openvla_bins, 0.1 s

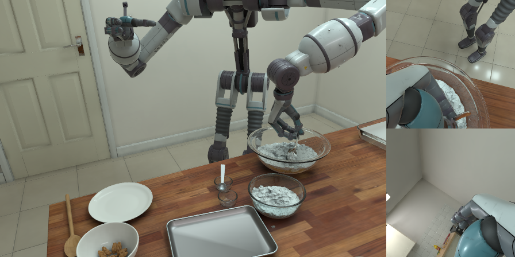R -193 -348 1058, 76 17 -62, -64 27 -72, 119, tips 21 -14 152, 30 130 154, 6 130 155. L 380 13 1160, 70 69 20, 61 -43 -66, 0, tips 19 -48 153, 25 -65 154, 7 -66 155. Camera 642, -6 -90 -43

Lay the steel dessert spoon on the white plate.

128 128 128 128 128 128 255 128 128 128 128 128 128 128 128 128 128 123 125 138 128 127 0 128 128 128 128 128 128 128 128 128
